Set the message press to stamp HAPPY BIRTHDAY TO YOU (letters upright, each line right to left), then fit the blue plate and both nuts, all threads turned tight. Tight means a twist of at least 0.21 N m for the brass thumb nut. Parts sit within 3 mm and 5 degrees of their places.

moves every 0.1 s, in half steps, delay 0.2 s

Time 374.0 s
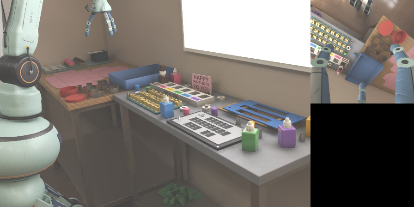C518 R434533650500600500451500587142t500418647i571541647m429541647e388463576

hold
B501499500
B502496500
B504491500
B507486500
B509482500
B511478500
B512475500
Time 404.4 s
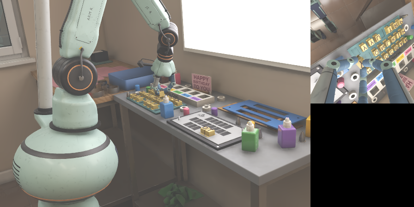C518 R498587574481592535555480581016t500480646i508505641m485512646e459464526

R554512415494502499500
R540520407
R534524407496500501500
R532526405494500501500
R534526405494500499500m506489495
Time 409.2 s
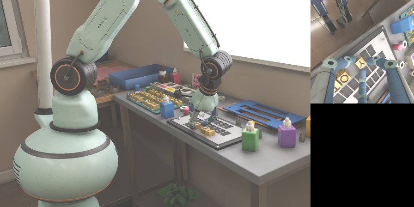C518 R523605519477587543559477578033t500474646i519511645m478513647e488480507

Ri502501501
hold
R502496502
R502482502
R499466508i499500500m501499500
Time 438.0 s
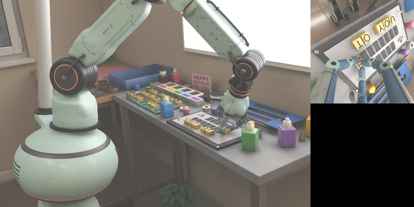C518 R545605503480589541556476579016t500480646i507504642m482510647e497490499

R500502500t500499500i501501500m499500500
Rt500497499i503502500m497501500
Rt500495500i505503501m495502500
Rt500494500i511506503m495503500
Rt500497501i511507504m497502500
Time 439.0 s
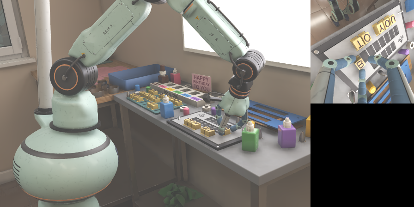C518 R545605503480589541556476579037t500473647i522513646m477513647e498490499

R502498502
hold
R502496502
R500482502
R497466507t500501500i499499500m502499500
R485464531t500505499i495497498m506497498
R472470560t500501500i499500500m501500500
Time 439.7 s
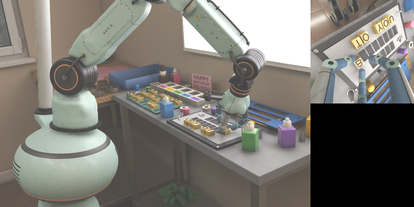C518 R545602503480589541556476579037t500473647i523513647m477513647e496488500

R462480580t500501500m501500500
R457488591i501501501m499501501
R456492595498500500500
R456492593
R456490595
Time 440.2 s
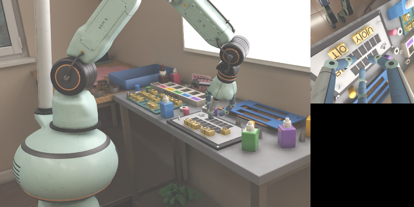C518 R537596522480589540556476579033t500476647i521513647m479512647e487478511

R456490593
R456492593500498500500
R456492593
R456492595500500500500
R454494596
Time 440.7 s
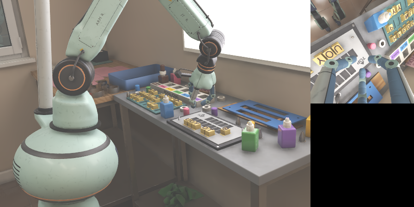C518 R525594548480590539555478580033t500476647i521513647m479513647e478473522

R452496594500500500500
R450498592
R447502591500500500500
R445506589
R445506587500500500500
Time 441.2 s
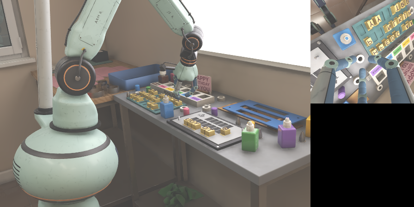C518 R512593574481591538555478580033t500476647i521513647m479513647e471470531

R445508587
R445510587500500500500
R445510587
R445508587500500500500
R443508590
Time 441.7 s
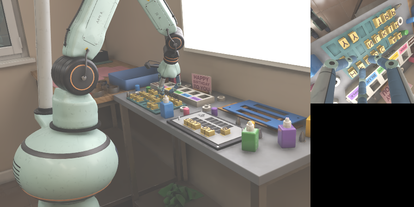C518 R497596599481591537555479581033t500476647i521513647m479513647e467472541

R445510587
R447510587500500500500
R447510581
R452510572
R470516548500500500500
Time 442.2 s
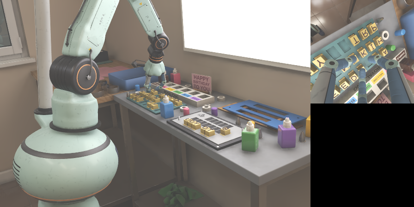C518 R482598623481591536555480581033t500476647i521513647m479513647e463476553

R486524525
R496516509
R498506502
hold
hold
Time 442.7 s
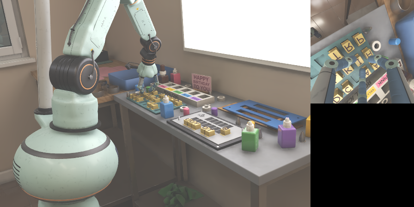C518 R476602632481592535555480581033t500476647i521513647m479513647e463479559

R500506500
R500514500
R498518500
R498516500
R500508500500498500500
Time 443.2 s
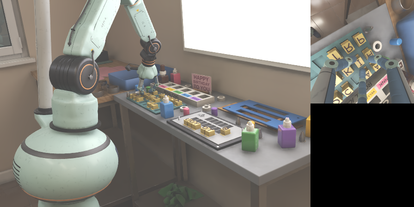C518 R476605632481592536555480581033t500476647i521513647m479513647e463481560

R500502500
hold
Rt500505500i496497500m505497500
hold
Rt500505500i495497500m505497500
Rt500502499i498499499m503498498
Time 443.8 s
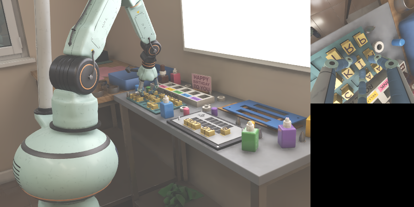C518 R476606632481592535554480581028t500478647i519511647m481511647e464481561

Rt500505497i495497497m507495496
Rt500508496i492495495m511492494
R500498500t500509496i492495495
R500482500m510491495
R502464498i497499499
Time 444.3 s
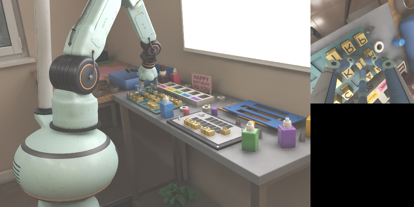C518 R476606632481592535555480581019t500480646i511506643m484512646e463481560

R513456481m508490495
R525458461i500500501m506489495
R540474438
R551492420498500500500
R557500412496500501500
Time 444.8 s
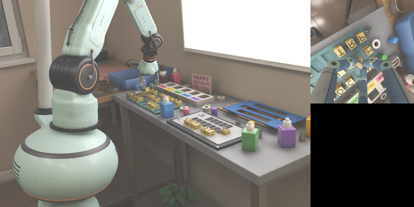C518 R480597626481591536554480581015t500480646i508505642m486512646e462475551

R559502412m506488495
R557502412496500501500
R557502410
R557502412
R557502412496502501500
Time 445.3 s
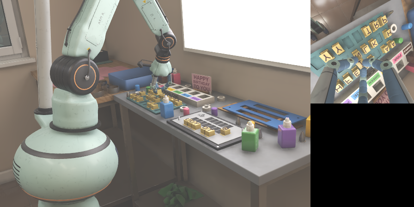C518 R495596602480592534555482582016t500480646i508504642m485512646e467472541

R557500410m506487496
R555500413496500499500
R555502411
R553502409496500501500
R550502406496500501500
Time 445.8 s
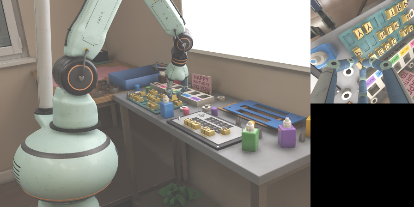C518 R510596578480593532555483582016t500480646i508504642m483511647e472472532

R548502406496500499500
R544500407496500499500
R544500407
R546502404496500501500
R544502405496500501500
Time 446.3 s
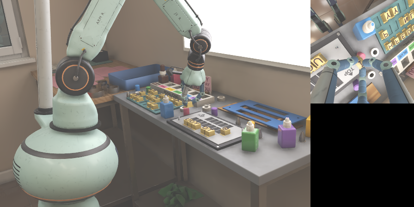C518 R523596552480593530555485582016t500480646i508504642m483511647e478473523

R544500405496500499500
R544500405
R544502407496500501500
R543502411496500501500
R537508424
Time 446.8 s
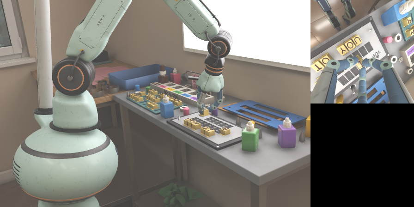C518 R534597525480594529556487582016t500480646i508504642m483511647e486478513

R528516440
R516526465
R506530487
R502520498498500498500
Rm508488493
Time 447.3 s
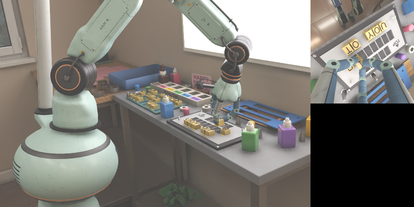C518 R541601509479594528556488582016t500480646i508504642m483511647e492483507

hold
hold
R500506500500502500500
R500510498502502498500
R500508500502502498500
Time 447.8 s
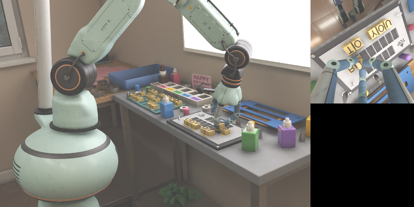C518 R542603509480594527556489582016t500480646i508504642m483510646e493484507

R502504502502502498500
R500502500503500493500
R496502499506498489500
R496502501504498491500
R498500502504500497500
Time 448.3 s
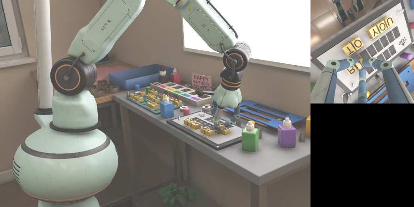C518 R542604509484594529556484581016t500480646i508504642m483510646e492483506

R500500500509500503500t501508497m507488495
R501504496513500506500
R503506493516500507500
R503506493514500508500
R503502495509500504500
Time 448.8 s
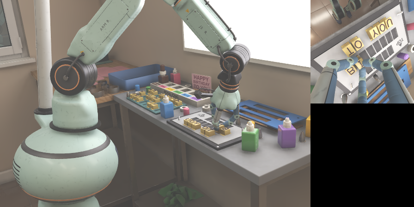C518 R541605508484592537556478580017t500479646i508504642m483510646e494485503

hold
hold
Rt500507498m506493497
R500502500t500502499m502497499
R500502500500502502500t500499500i501501500m499500500
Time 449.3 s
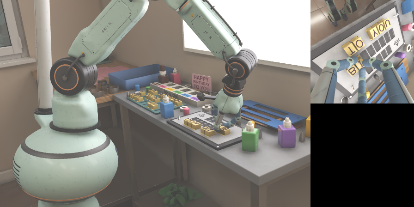C518 R542605508482589542556475579017t500479646i508504642m483510646e495487501

Rt500496500i503502500m497501500
R500500500500500500500t500495500i505503500m496502499
Rt500494500i510506503m495502500
Rt500498500i510506504
Rt500498500i509505503m498501500
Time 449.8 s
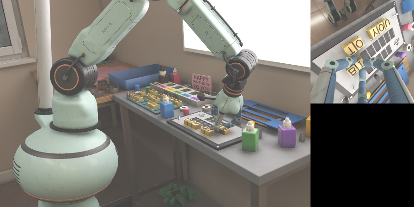C518 R542605508481589542557475579025t500475646i511507642m480512646e496487501

Rt500499501i506503502
hold
Ri502501501
R500500502
hold
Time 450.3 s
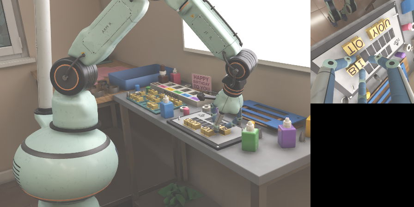C518 R542605508481589542557475579037t500473647i522513646m477513646e495487501

R502500502
R502496502
R500480502
R497464507t500501499
R482462534t500505499i495498499m504498499
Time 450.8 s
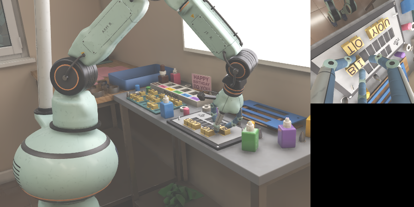C518 R542604508481589542557475579037t500473647i523513646m477513646e495486502

R467472565t500502500i499499500m502499500
R459480587498500500500t500503499i496498499m503498499
R454488596t500499501i501500501m500500501
R453490598
R453490598500498500500
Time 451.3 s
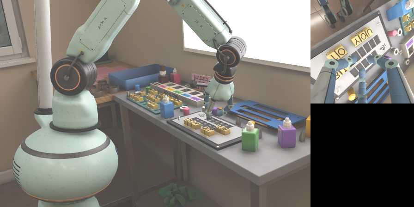C518 R535597523482589541557476579030t500477646i520511646m479512646e486477511

R451490598
R451492598498500500500
R453492598
R452490596
R450492596
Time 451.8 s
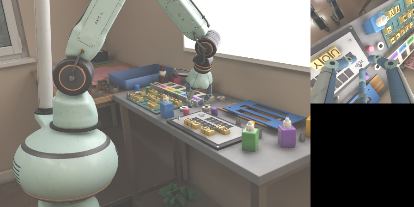C518 R522594551482590539556477580033t500475647i521512647m479512647e476472522

R446496593500500500500
R441500590
R437502589500498502500
R434506585
R429508582500500500500
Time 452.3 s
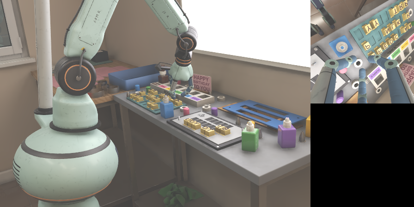C518 R508593577482591538556478580033t500475647i521512647m479512647e468469531

R427508580
R427510580500500500500
R427512580
R427510580
R427510580498500500500
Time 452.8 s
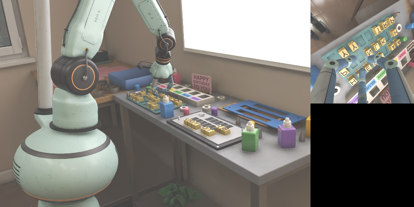C518 R488596600482591537556479580033t500475647i521512647m479512647e462469540

R429510580
R433510577
R439510568500498502500
R458518548
R480524524
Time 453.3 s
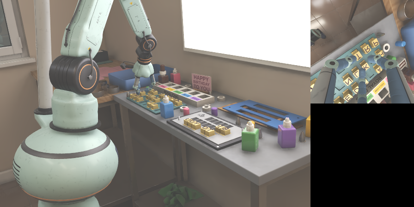C518 R469599621481592535556480581033t500475647i521512647m479512647e458473552

R494516509
hold
hold
hold
R502508500
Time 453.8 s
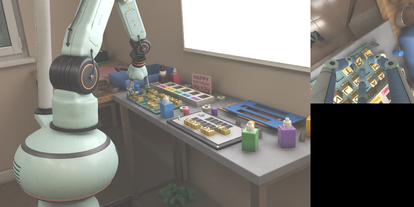C518 R465602626481591535555480581033t500475647i521512647m479512647e458475555

R502514500
R502516502
R502514500
R500510500
hold
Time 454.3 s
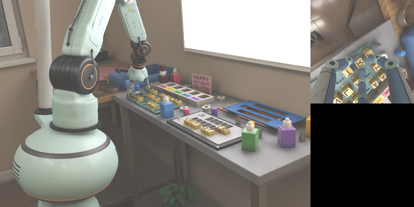C518 R465605626481591536555480581033t500475647i521512647m479512647e459477557

R500500500
Rt500507500i495497500m505497500
hold
Ri495497500m505497500
Rt500503498i497499498m503498498
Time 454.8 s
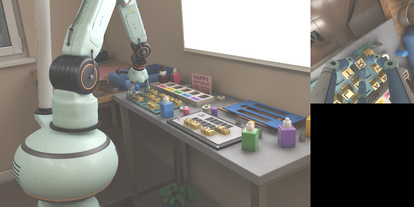C518 R465606626481591536555480581026t500479648i518510647m481511647e459477558

Rt500507496i494497496m507495496
Rt500509495i492495495m510493494
R500496500t500509496i493496496m510492494
R500482500
R502466498m509491495
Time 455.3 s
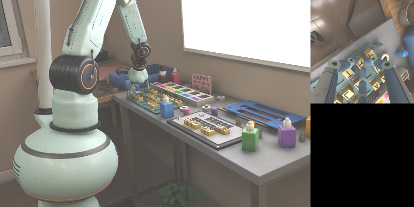C518 R465606626481591535555480581017t500481646i509505642m483512646e459477557

R514456485m507490496
R527454471t500506498i501501501m505490497
R548466451t500504498i504503502m502492498
R563482434498500500500t500504499i505503503m501493499
R568492425496502501500m502493498
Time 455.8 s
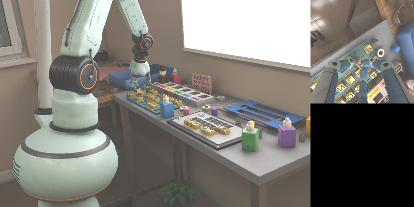C518 R471595620481591536555480581017t500481646i509505642m484512646e458471548

R570492424496500499500t500505498i501500500m504493497
R570492424t500506497i498499499m506492496
R570492424496500501500t500507497i497498499m507492496
R570492424t500508497i496498499m508491496
R570492426t500509496i496498498m509491495
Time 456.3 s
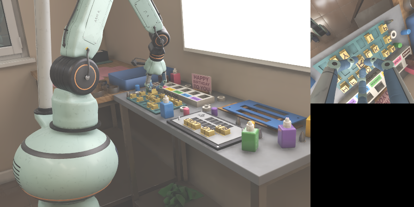C518 R490593599480592534556482581019t500480647i510506643m482511646e462469538

R570494424496500499500
R567494423i499499499
R565496419t500508497m508489495
R560500416496500499500
R556504415
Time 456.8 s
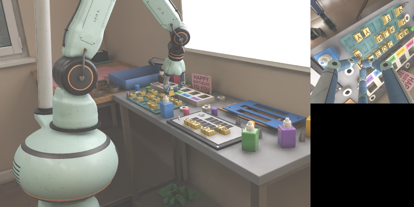C518 R508591577480593532556484581016t500481646i507504642m483512646e467469531

R549508412496500501500
R547510410
R547510410496500499500
R543512409
R544512407
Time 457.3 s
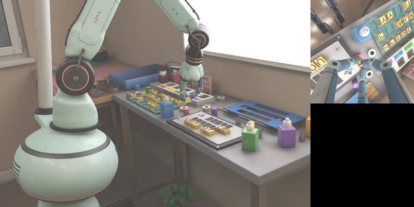C518 R521593553480593530556486582016t500481647i507504642m483511646e474471524

R545510409496500501500
R545510411
R543512411496500501500
R541512411
R536516427496500499500
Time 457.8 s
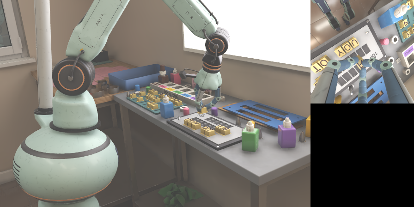C518 R533596527479594528556488582016t500481647i507504642m483511646e483476515

R527522446
R515528471
R506530489t500506498i503502502m504491497
R502520498t500504498i506503503m501494498
hold
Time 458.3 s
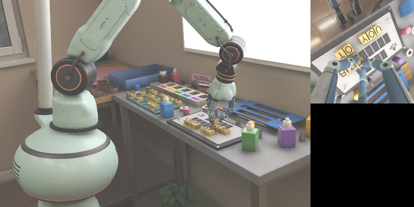C518 R539602515480594527556489582016t500481647i508504642m483511646e490482509

hold
Rm504495498
hold
hold
R498506498502496498500
R495510497503490495500
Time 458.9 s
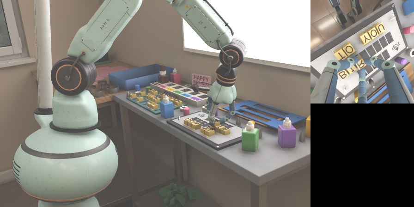C518 R539603515480594527556489582021t500481646i513507644m481511646e491482510

R500508498501492496500
R502502502501498496500
R500502502505500493500
R496502499506500489500
R496500499504500491500t500503499m506495498
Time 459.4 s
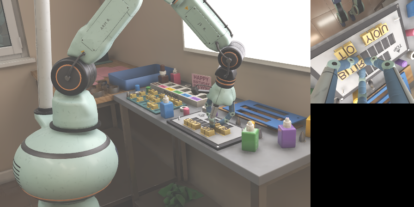C518 R538604514482594527552485584021t500481646i513507644m481511646e490482509

R496500501
R500502500507500503500
R504504497514500508500
R503506493516500509500
R503506493516500507500
